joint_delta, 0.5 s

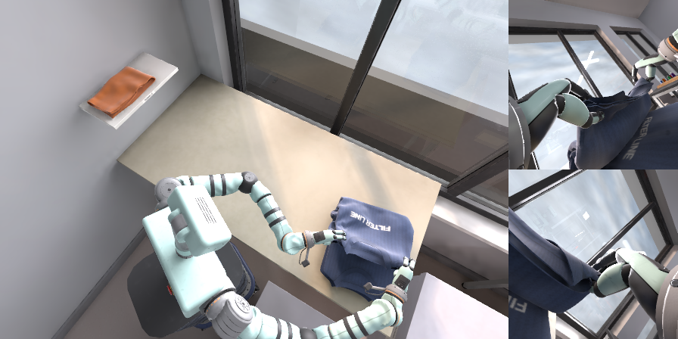R joints 41 48 13 76 100 -40 -38, 703 -433 159, 77 21 -60, 56 22 80, 4, tips 14 32 103, 19 47 105, 3 48 105. L joints 94 5 -78 81 5 -85 132, 568 -247 162, 73 -44 -53, -55 8 -83, 4, tips 14 -31 104, 16 -48 105, 3 -47 105. Torso joints 156. Base. Camera 205 -256 1151, 22 40 -89, 84 -55 -3

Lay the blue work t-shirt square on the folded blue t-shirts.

R445487540517545485449496t500513495i498491497m500496498 L468454489479472474513496t501486495i500510496m500504498
